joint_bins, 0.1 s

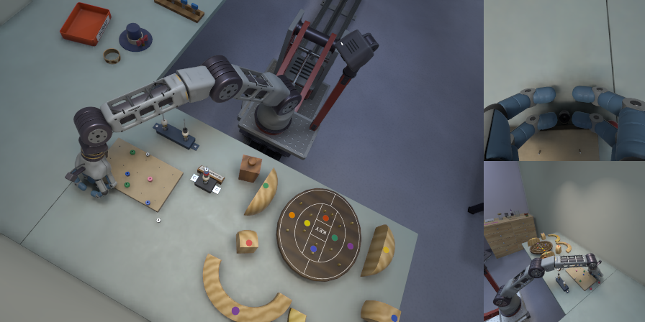R joints 31 43 49 13 67 57, 992 -359 816, 42 -1 -91, -2 -100 0, 19, tips 18 -17 130, 18 17 131, -18 17 131, -18 -17 131. Torso joints 54. Base. Camera 1119 85 1781, -41 -8 -91, -45 89 12

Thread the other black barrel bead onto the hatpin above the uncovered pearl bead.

128 128 128 128 128 128 18 128 128 128 128 128 128 128 128 128 128 128 128 128 128 128 128
